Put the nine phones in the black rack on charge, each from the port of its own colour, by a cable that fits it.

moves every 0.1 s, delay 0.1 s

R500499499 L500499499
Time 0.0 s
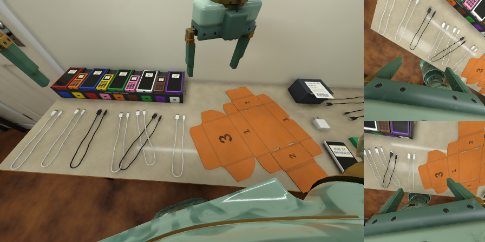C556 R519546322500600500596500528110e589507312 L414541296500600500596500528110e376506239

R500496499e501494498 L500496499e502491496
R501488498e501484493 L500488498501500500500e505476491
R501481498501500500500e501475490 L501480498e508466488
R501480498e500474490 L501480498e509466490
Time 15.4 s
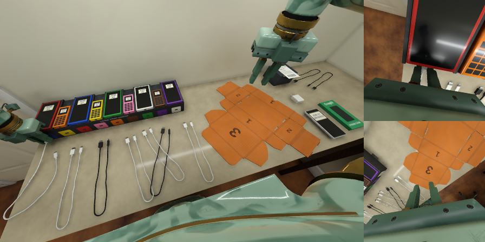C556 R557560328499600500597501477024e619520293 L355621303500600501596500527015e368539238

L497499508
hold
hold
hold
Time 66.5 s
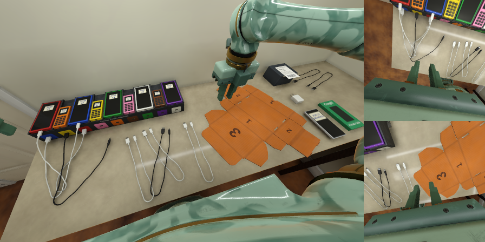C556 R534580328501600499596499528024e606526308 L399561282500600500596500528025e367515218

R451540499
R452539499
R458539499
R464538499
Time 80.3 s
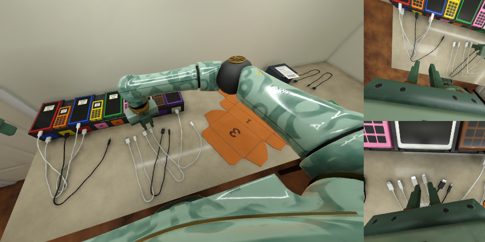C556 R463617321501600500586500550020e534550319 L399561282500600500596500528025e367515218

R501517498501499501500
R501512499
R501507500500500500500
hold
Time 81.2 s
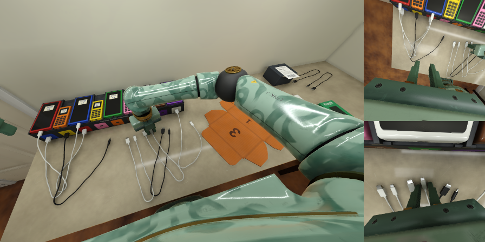C556 R464626320500600500586500551020e534556318 L399561282500600500596500528025e367515218

R500505499
R500508499
R500509499
hold
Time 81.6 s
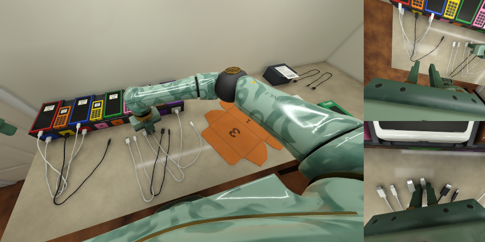C556 R463627320500600500586500551012e534556318 L399561282500600500596500528025e367515218

hold
R501506500500500500494
R501504500500500500494
R501497500500500500494
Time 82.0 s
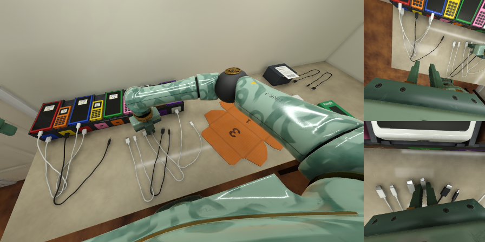C556 R463627320500600500586500551011e534556318 L399561282500600500596500528025e367515218

R500488500
R500474500
R501465499
R503462500
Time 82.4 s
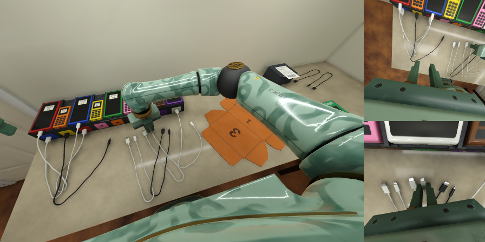C556 R464620320500600500586500551011e535553319 L399561282500600500596500528025e367515218

R506465501500501499500
R519471505500504499500
R533477509500507500500e533486510
R547484513499510500500e547490510
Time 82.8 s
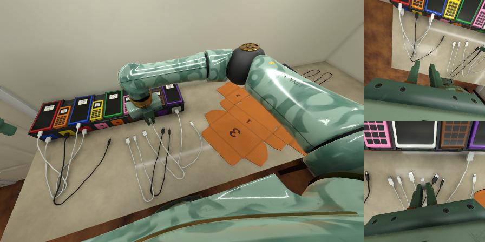C556 R469606322500600501588500547011e539543322 L399561282500600500596500528025e368515218

R555490515499512499500e553492506
R554495517500512499500
R547501519501511500500
R530511521501507500500
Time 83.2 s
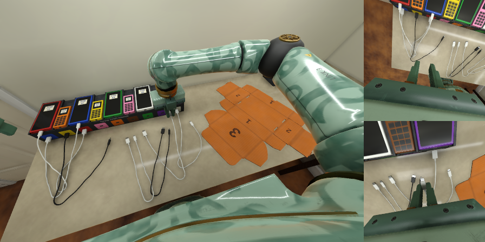C556 R490603328500600501594500533011e559540325 L399561282500600500596500528025e367515218

R513517522501504500500
R502517519
R498513514
R497506510
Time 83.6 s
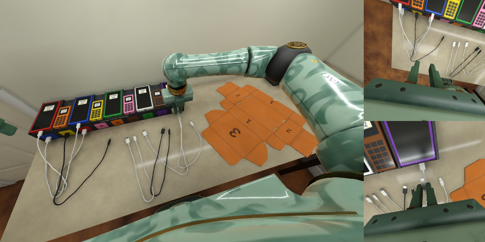C556 R495609337500600501596500528011e566543324 L399561282500600500596500528025e367515218

R498502507
R498500505
R499500504
R499499504
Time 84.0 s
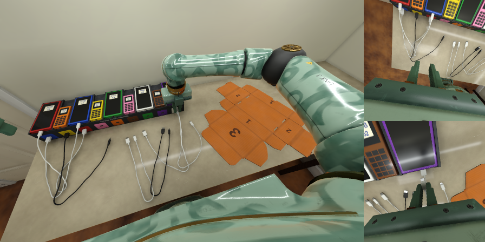C556 R494610340500600502596500528011e565545324 L399561282500600500596500528025e367515218

hold
hold
R500500500
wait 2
R499499501
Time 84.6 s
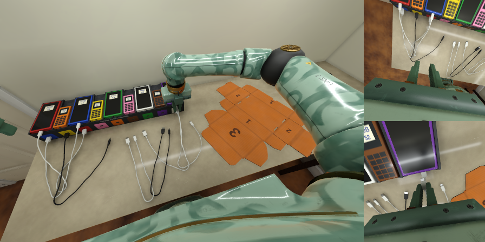C556 R494610341500600502596500528011e564545324 L399561282500600500596500528025e367515218

R499499502
R499499504
R498500506
R498500506
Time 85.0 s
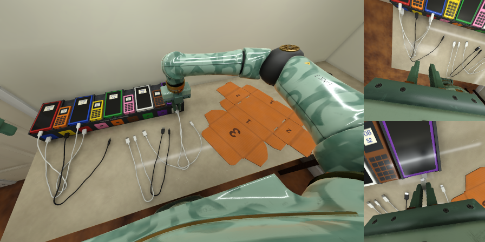C556 R493610342500600502596500528011e564545324 L399561282500600500596500528025e367515218

R498500506
R498499507
R498499506
R499499506
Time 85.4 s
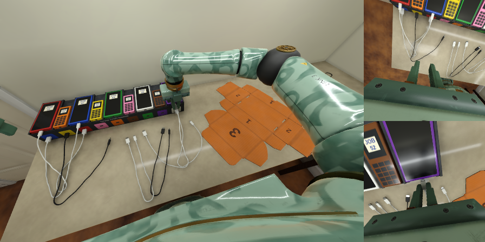C556 R492610345500600501596500528011e562546324 L399561282500600500596500528025e367515218

R499499506
R499500506
hold
hold
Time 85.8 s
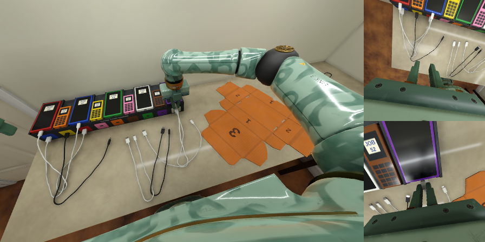C556 R492610346500600500596500528011e561546324 L399561282500600500596500528025e367515218

hold
hold
hold
hold
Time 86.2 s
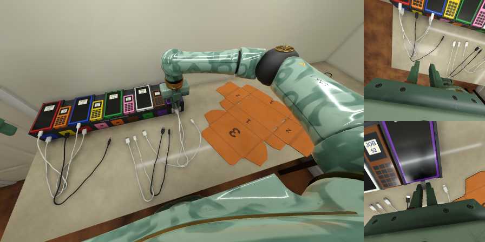C556 R492610346500600501596500528011e561546324 L399561282500600500596500528025e367515218

hold
R499499504
R498499505
R498500506
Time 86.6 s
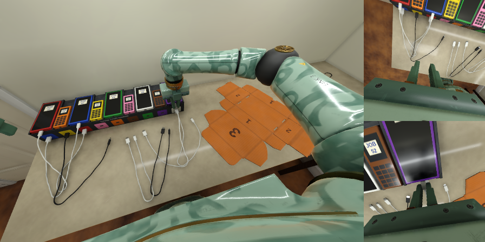C556 R492610346500600501596500528011e561546324 L399561282500600500596500528025e367515218

R498500507
hold
hold
hold
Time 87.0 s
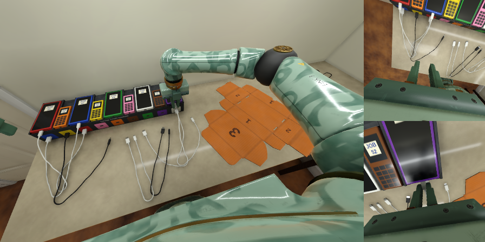C556 R492610347500600500596500528011e560546325 L399561282500600500596500528025e367515218

hold
R499500504
R499500502
R500500500
R500500499
R500499498
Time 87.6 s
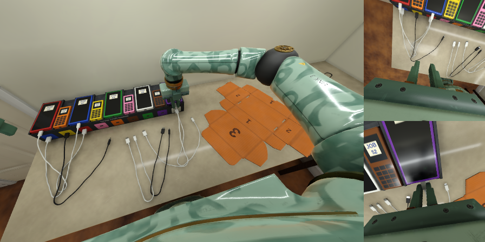C556 R492610346500600501596500527011e561546324 L399561282500600500596500528025e367515218

hold
hold
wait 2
R500499500500500500510
hold
